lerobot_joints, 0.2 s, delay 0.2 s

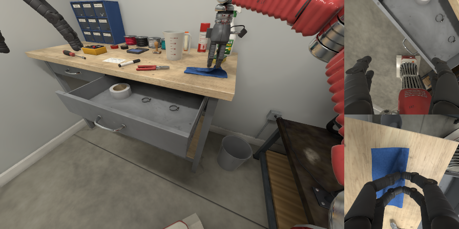R joints 138 46 -109 67 -71 103 52, 628 -398 950, 0 0 -100, -84 54 0, 0, tips 18 -8 143, 18 7 143, -18 6 143, -18 -4 142. L joints 156 18 -121 65 -43 101 -52, 582 145 1072, 0 0 -100, 0 -100 0, 126, tips 18 74 147, 18 -74 147, -18 -74 147, -18 74 147. Torso joints 204. Camera 187 -30 1130, 70 -27 -66, -36 -93 0
{"right_j1.pos": 138.3, "right_j2.pos": 45.8, "right_j3.pos": -109.5, "right_j4.pos": 66.9, "right_j5.pos": -71.1, "right_j6.pos": 102.9, "right_j7.pos": 52.3, "right_grip.pos": 0, "right_thumb_x.pos": 18.3, "right_thumb_y.pos": -7.9, "right_thumb_z.pos": 143.0, "right_index_x.pos": 18.4, "right_index_y.pos": 6.7, "right_index_z.pos": 143.2, "right_middle_x.pos": -18.4, "right_middle_y.pos": 5.9, "right_middle_z.pos": 142.7, "right_ring_x.pos": -18.4, "right_ring_y.pos": -3.6, "right_ring_z.pos": 142.4, "left_j1.pos": 155.8, "left_j2.pos": 17.8, "left_j3.pos": -121.0, "left_j4.pos": 64.9, "left_j5.pos": -42.9, "left_j6.pos": 101.3, "left_j7.pos": -51.5, "left_grip.pos": 100, "left_thumb_x.pos": 18.4, "left_thumb_y.pos": 74.0, "left_thumb_z.pos": 146.6, "left_index_x.pos": 18.4, "left_index_y.pos": -74.0, "left_index_z.pos": 146.6, "left_middle_x.pos": -18.4, "left_middle_y.pos": -74.0, "left_middle_z.pos": 146.6, "left_ring_x.pos": -18.4, "left_ring_y.pos": 74.1, "left_ring_z.pos": 146.5, "t1.pos": 204.3}

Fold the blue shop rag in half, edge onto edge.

{"right_j1.pos": 139.5, "right_j2.pos": 43.2, "right_j3.pos": -113.2, "right_j4.pos": 59.7, "right_j5.pos": -69.7, "right_j6.pos": 102.6, "right_j7.pos": 72.8, "right_grip.pos": 0, "right_thumb_x.pos": 18.7, "right_thumb_y.pos": 13.7, "right_thumb_z.pos": 130.5, "right_index_x.pos": 18.4, "right_index_y.pos": -25.5, "right_index_z.pos": 121.4, "right_middle_x.pos": -18.4, "right_middle_y.pos": -24.8, "right_middle_z.pos": 122.3, "right_ring_x.pos": -18.4, "right_ring_y.pos": 26.2, "right_ring_z.pos": 122.0, "left_j1.pos": 155.9, "left_j2.pos": 17.7, "left_j3.pos": -121.0, "left_j4.pos": 64.8, "left_j5.pos": -42.9, "left_j6.pos": 101.4, "left_j7.pos": -51.5, "left_grip.pos": 100, "left_thumb_x.pos": 18.4, "left_thumb_y.pos": 74.0, "left_thumb_z.pos": 146.6, "left_index_x.pos": 18.4, "left_index_y.pos": -74.0, "left_index_z.pos": 146.6, "left_middle_x.pos": -18.4, "left_middle_y.pos": -74.0, "left_middle_z.pos": 146.6, "left_ring_x.pos": -18.4, "left_ring_y.pos": 74.1, "left_ring_z.pos": 146.5, "t1.pos": 203.8}
